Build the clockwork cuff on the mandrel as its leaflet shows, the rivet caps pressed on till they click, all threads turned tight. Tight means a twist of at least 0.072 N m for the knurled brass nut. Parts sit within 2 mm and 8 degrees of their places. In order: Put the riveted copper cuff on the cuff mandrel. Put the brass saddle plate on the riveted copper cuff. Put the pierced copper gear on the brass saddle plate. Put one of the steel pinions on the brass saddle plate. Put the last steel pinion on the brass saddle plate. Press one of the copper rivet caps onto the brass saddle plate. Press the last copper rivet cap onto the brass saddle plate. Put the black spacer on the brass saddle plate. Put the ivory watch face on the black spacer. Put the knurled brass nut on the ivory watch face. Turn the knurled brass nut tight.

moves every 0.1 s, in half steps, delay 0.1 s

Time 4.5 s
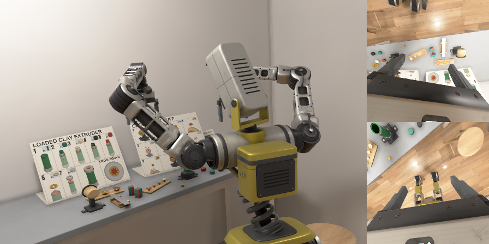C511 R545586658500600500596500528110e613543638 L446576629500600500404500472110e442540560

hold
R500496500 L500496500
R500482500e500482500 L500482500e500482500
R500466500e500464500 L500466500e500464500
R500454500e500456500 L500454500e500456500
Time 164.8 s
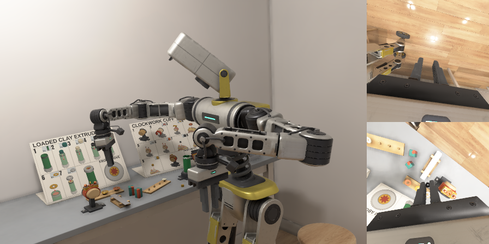C511 R406620631512599499492500400011e438573694 L505617499500600500419500441025e575573486

R465506478500466502500
R465506478500466502500
R465506478500466500500
R465508478500464500500
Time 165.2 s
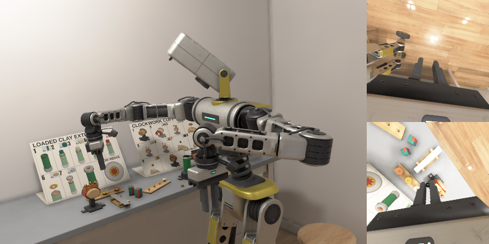C511 R398622626512599502519500402011e433573685 L505617499500600500419500441025e575573486

R465508478500464502500
R465506478500466502500
R467506478500466502500
R469508480500468502500
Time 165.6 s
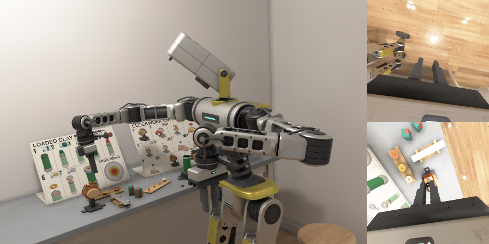C511 R391623621511599505544500410011e430574675 L505617499500600500419500441025e575573486

R475510485500474500500
R485510491500482500500
R494514496500490502500
R498516498
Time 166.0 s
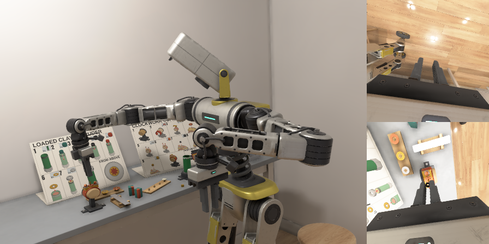C511 R386626618510599507559500420011e428574668 L505617499500600500419500441025e575573486

R500510500
R500504500
hold
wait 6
R502510502
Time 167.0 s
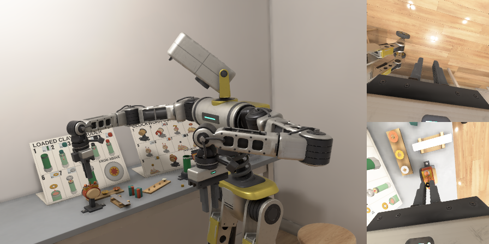C511 R386628618509599507560500420011e428575668 L505617499500600500419500441025e575573486

R504522502500498498500
R502524500
R500518498
hold
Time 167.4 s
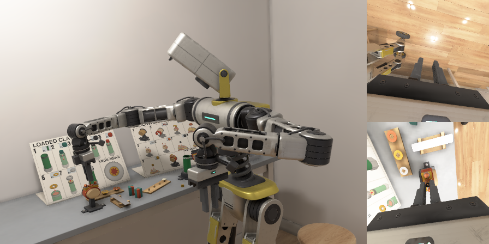C511 R386631618510599507561500420011e428576668 L505617499500600500419500441025e575573486

hold
hold
R500508502
R498516502
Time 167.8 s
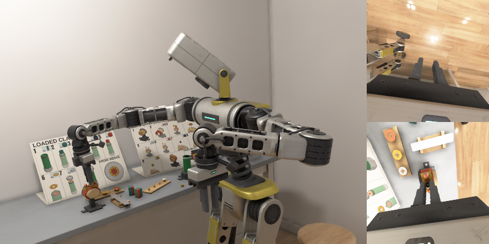C511 R386632618510599507561500420011e428577668 L505617499500600500419500441025e575573486

R498516502
R500510500
hold
hold
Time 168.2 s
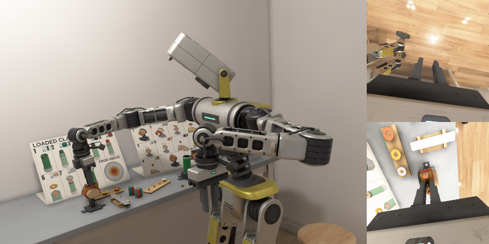C511 R386635618510599507561500420011e428578668 L505617499500600500419500441025e575573486

hold
R500500500500500500510
R500500500500500500508
hold
hold
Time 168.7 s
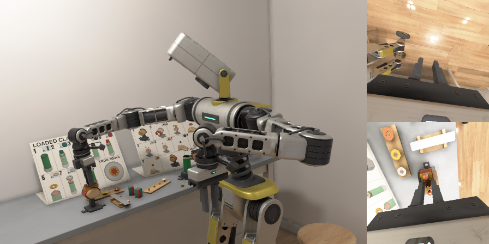C511 R386635618510599507561500420019e428578668 L505617499500600500419500441025e575573486

R500488500
R500466500
R502452502
R504452504498502502500e499474510
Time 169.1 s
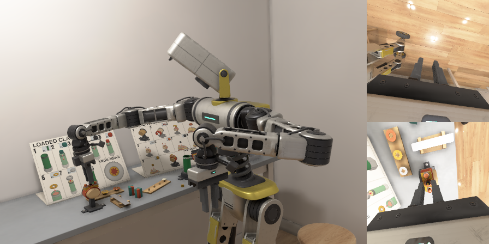C511 R386630618510599507561500420019e428577668 L505617499500600500419500441025e575573486

R519464513
R540476528496500502500
R560482541496500504500
R577482552496500504500
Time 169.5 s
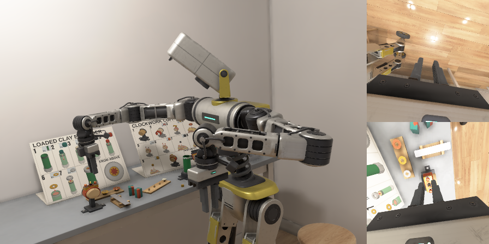C511 R393623622508600505560500420019e430573676 L505617499500600500419500441025e575573486

R585482557496500504500
R589484559496500504500
R587484557496500504500
R579484554496500504500
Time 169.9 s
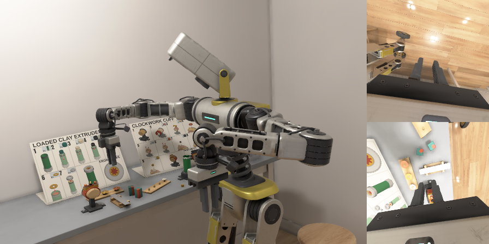C511 R409620633503600503560500420019e439572696 L505617499500600500419500441025e575573486

R567488544496500502500
R550492531
R529496518498500500500
R512500507
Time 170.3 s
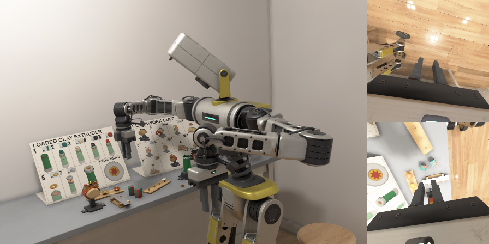C511 R424617643500600500560500420019e450571709 L505617499500600500419500441025e575573486

R502500502
hold
hold
R500500500 B500500498
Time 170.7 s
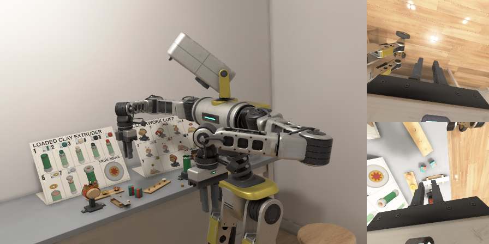C511 R425617644500600499560499420019e452570710 L505617499500600500419500441025e575573486

B500500492
B500500482
B500500473
R500500502 B500500465
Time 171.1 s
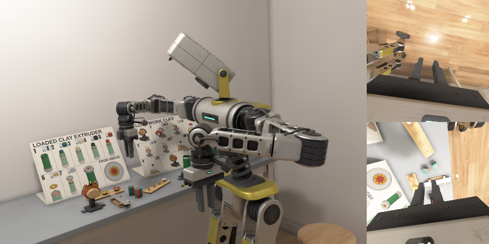C511 R426617648500600499557499418019e454570713 L500617500500600500417500444025e571573485

L498500500 B500500457
B500500449
R500500502 B500500442
B500500436
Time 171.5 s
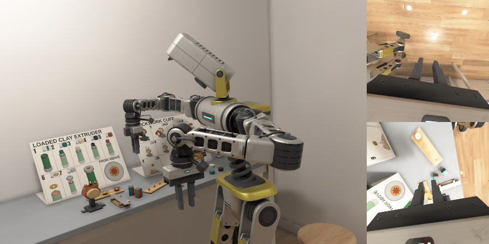C511 R432617664500600499545499411019e468570723 L485617507500600500410500456025e554573482

L501500502 B500500431
B500500427
B500500423
L498500501 B500500421
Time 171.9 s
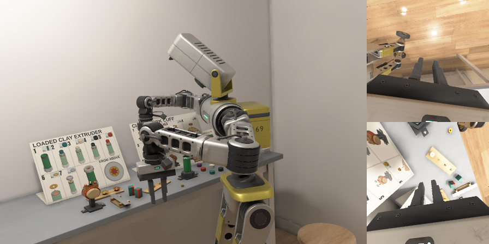C511 R446617686500600499525499403019e493570735 L464617521500600500403500477025e527573481

B500500420
B500500420
B500500420
B500500422
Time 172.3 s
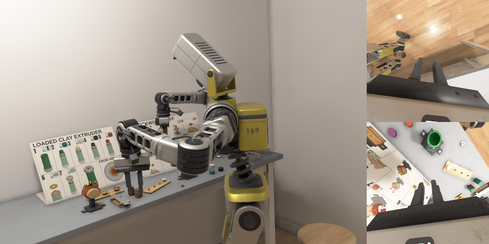C511 R467617706500600499500499400019e524570743 L443617543500600500400500501025e495573489

B500500426
B500500430
L501500499 B500500434
B500500440
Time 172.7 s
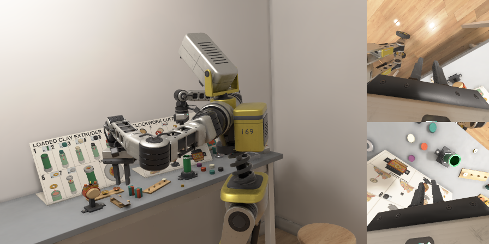C511 R489617720500600499478499402019e555570743 L430617566500600500403500523025e468573502

B500500447
B500500454
B500500461
R498500499 B500500470
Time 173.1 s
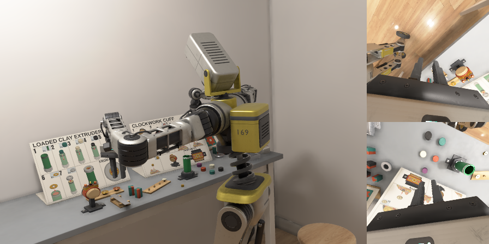C511 R507617726500600499463499407019e576570739 L424617583500600500408500538025e451573515

L501500498 B500500479
B500500488
R498500499 L499500497
hold
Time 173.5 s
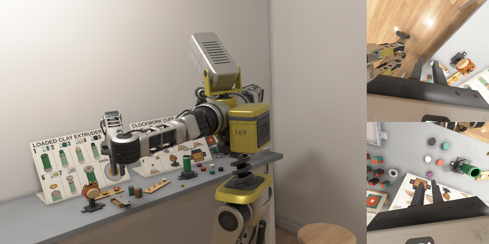C511 R513617728500600499458499409019e585570736 L423617590500600500410500544025e444573522

hold
hold
E501500
E514500
E541500
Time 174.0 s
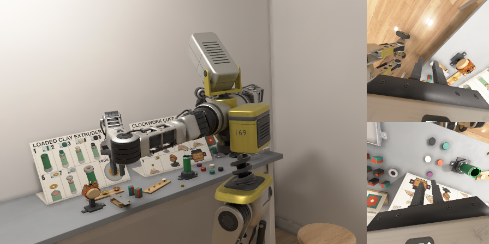C511 R513617728500600499458499409019e584571736 L423617589500600500410500543025e444573521

E575500
E604500
E621500
E622500
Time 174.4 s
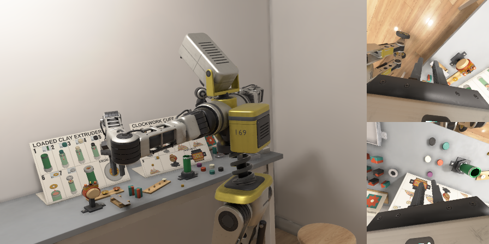C511 R513617728500600499458499409019e584571736 L423617589500600500410500543025e444573521

E606500
E574500
hold
hold
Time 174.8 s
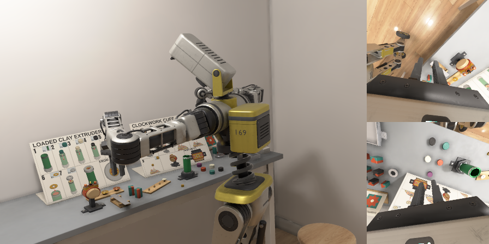C511 R513617728500600499458499409019e584571736 L423617589500600500410500543025e444573521

hold
hold
hold
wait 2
L509502520500500500507
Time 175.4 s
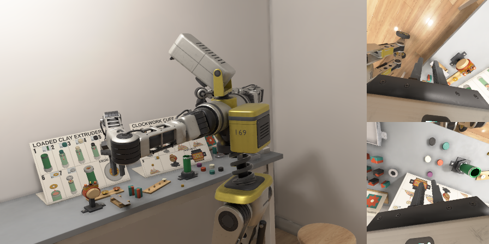C511 R513617728500600499458499409019e584571736 L423617589500600500410500543025e444573521

L518504545500502500500
L526506567
L531506582500504500500
L537506593
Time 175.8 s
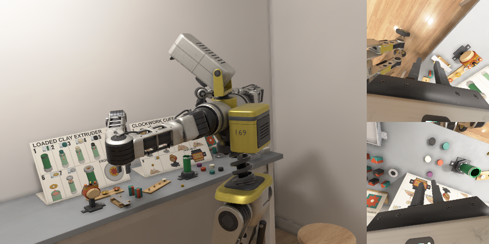C511 R513617728500600499458499409019e584571736 L427618600500600500410500545032e439576528

L538508597500504500500
L539508599500504500500
L539508599e467510605
L541508598502504499500e475494604
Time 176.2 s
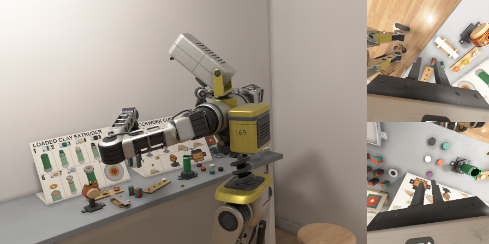C511 R513617728500600499458499409019e584571736 L436620622500600499412501547032e429581549

L538508597e483486601
L538508597500504500500e491496601
L539508599500504500500e500500608
L541508598502504499500
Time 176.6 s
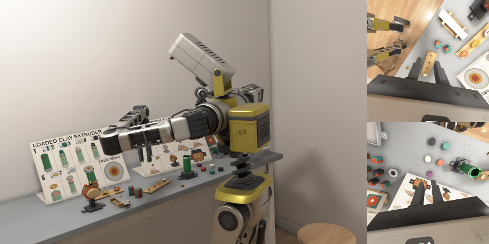C511 R513617728500600500458499409019e584570736 L445622643500600499413501550032e425580572

L538508597503504501500
L538514597503504501500
L538522595502504499500
L534536584500504500500
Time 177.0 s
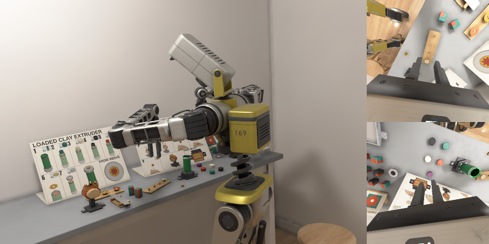C511 R513617728500600499458499409019e584571736 L453624665500600500415500552032e428580595

L527552571500504500500
L516568545502504499500
L507578521
L502576506503502501500
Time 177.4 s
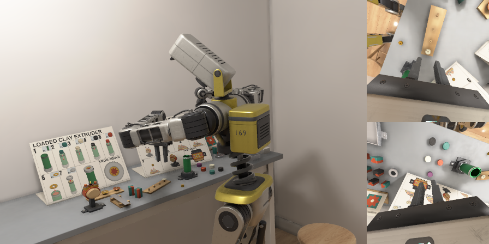C511 R513617728500600499458499409019e584571736 L459634677500600499416501554032e435585609

L501568502
L500550500500502500500
L499530498
L499514498
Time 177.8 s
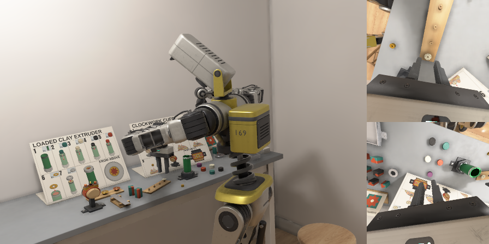C511 R513617728500600499458499409019e584571736 L459650678500600499417500556032e438592609

hold
L500500500
hold
L500502500
L501518502e502502499
L501536502e506512500
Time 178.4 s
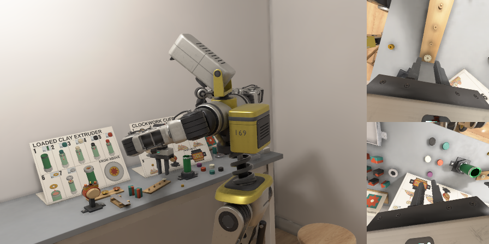C511 R513617728500600499458499409019e584571736 L459651678500600500417500556032e438593609

L500536500e506514498
L500526500
L500512500
hold
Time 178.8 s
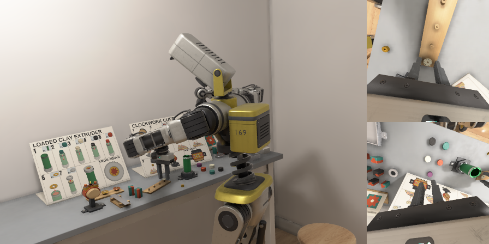C511 R513617728500600499458499409019e584570736 L459658678500600500417500555032e439595609

hold
L500500500502500499468
hold
hold
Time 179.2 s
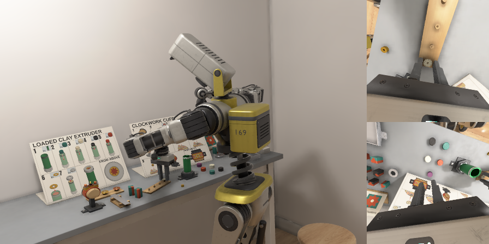C511 R513617728500600499458499409019e584570736 L459658678500600500417500555020e439596609

hold
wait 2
L500478500
L498452501500502500500
L495428498500504500500
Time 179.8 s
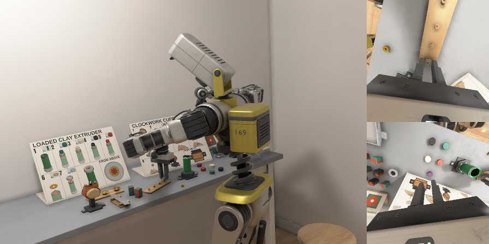C511 R513617728500600499458499409019e584570736 L459655678500600501417500556020e438595609

L490416491498506501500
L478410480498508501500
L464412470500510500500
L449426457500510500500e469458454
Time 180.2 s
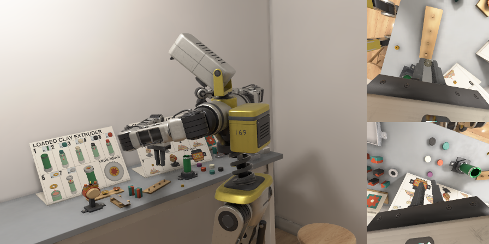C511 R513617728500600499458499409019e584570736 L455636675500600500420500560020e435587607

L436442446500510500500e469464443
L428462440499510498500e472476433
L422478436497510499500
L419490433498510501500
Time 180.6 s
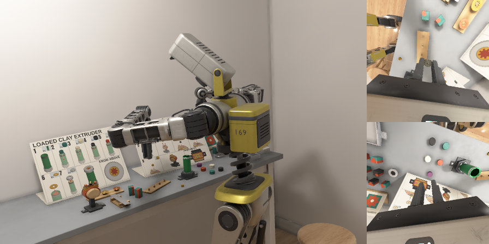C511 R513617728500600499458499409019e584570736 L443625665500600501424500565020e428579595

L419496433500508500500
L421500432500508500500
L419502433500508500500
L419502433498508501500
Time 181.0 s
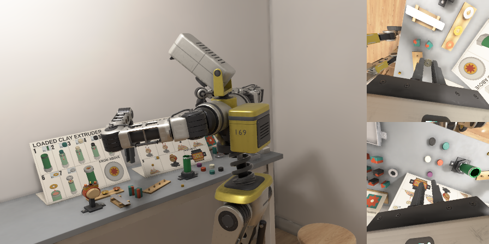C511 R513617728500600499458499409019e584570736 L423624648501600501430500571020e425578578

L419500433499508503500
L419500433501508502500
L419500433500508500500e503488454
L422500434500510500500
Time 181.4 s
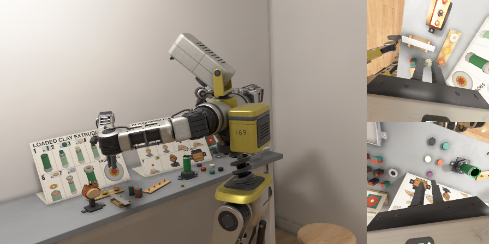C511 R513617728500600499458499409019e584570736 L405624634500600500434500575020e425578566

L425498437500510500500
L434500445500506500500
L446504455499504503500
L465508472499504503500
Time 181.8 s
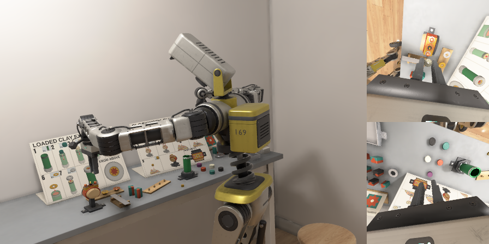C511 R513617728500600499458499409019e584570736 L391624622501600501439500579020e426576559

L482512485
L494508494
hold
hold
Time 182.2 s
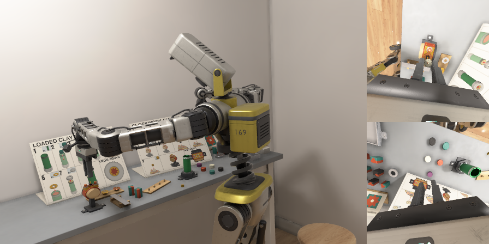C511 R513617728500600499458499409019e584570736 L386626618500600500440500580020e426577558

L501514502
L503528501
L503528501
L500518500
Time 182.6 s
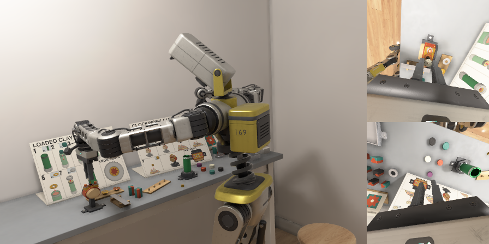C511 R513617728500600499458499409019e584570736 L386630618500600500440500580020e426578558

L500514500
L500512500
L500508500
hold
